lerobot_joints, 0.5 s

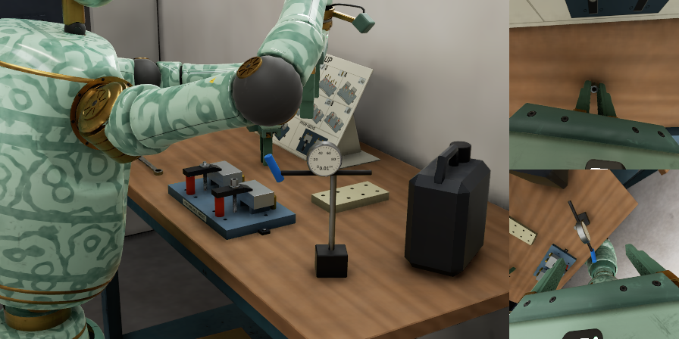R joints 149 67 -100 112 -120 148 -152, 397 -334 333, -1 0 -100, -61 -79 0, 110. L joints 81 27 -67 65 104 -113 -125, 633 220 14, 1 0 -100, -27 -96 0, 13. Torso joints 224. Base. Camera -329 -1454 716, 45 82 -35, 87 -49 -1
{"right_j1.pos": 148.6, "right_j2.pos": 67.0, "right_j3.pos": -99.6, "right_j4.pos": 112.4, "right_j5.pos": -119.6, "right_j6.pos": 147.5, "right_j7.pos": -152.3, "right_grip.pos": 100, "left_j1.pos": 81.4, "left_j2.pos": 26.7, "left_j3.pos": -66.5, "left_j4.pos": 65.1, "left_j5.pos": 104.0, "left_j6.pos": -113.4, "left_j7.pos": -124.5, "left_grip.pos": 12, "t1.pos": 223.6, "forward.pos": 0.0, "left.pos": 0.0, "turn_left.pos": 0.0}

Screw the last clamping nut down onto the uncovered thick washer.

{"right_j1.pos": 148.6, "right_j2.pos": 67.0, "right_j3.pos": -99.6, "right_j4.pos": 112.5, "right_j5.pos": -119.6, "right_j6.pos": 147.6, "right_j7.pos": -152.3, "right_grip.pos": 100, "left_j1.pos": 82.6, "left_j2.pos": 28.1, "left_j3.pos": -67.1, "left_j4.pos": 69.1, "left_j5.pos": 107.1, "left_j6.pos": -116.2, "left_j7.pos": -119.8, "left_grip.pos": 0, "t1.pos": 223.6, "forward.pos": -0.1, "left.pos": -0.1, "turn_left.pos": 0.0}
